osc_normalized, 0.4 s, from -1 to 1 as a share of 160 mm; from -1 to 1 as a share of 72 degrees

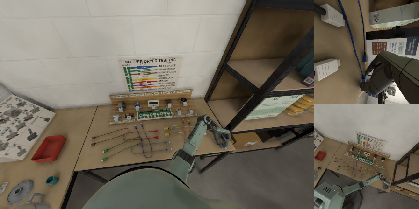R 282 -604 836, -73 -5 -68, 5 -100 2, 14, tips 18 32 149, 20 80 150, 8 52 89, -13 48 79. Base. Head -17 46. Camera 107 -23 1617, 67 -20 -72, -29 -96 0

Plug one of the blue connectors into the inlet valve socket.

[0.000, 0.000, 0.000, 0.000, 0.000, 0.000, 1.00, 0.007, 0.139, -0.039, 0.021, -0.127, -0.037, 0.001, -0.001, -0.027, 0.000, -0.003, -0.023, 0.000, 0.000, 0.000, 0.000, 0.000]
